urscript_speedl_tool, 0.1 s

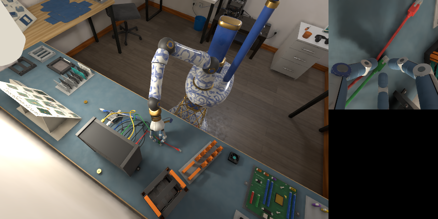R 33 918 338, 17 83 -54, -23 -50 -84, 22, tips 0 -20 146, 16 9 146, -16 9 146. Base. Camera 953, 6 85 52, 100 -7 0

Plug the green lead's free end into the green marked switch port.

speedl(in_tool([-0.009, -0.006, 0.027, 0.00, 0.00, 0.00]), a=5)
rq_move(212)
set_thumb([0.000, 0.000, 0.000])
set_index([0.000, 0.000, 0.000])
set_middle([0.000, 0.000, 0.000])
set_base([0.000, 0.000, 0.00])
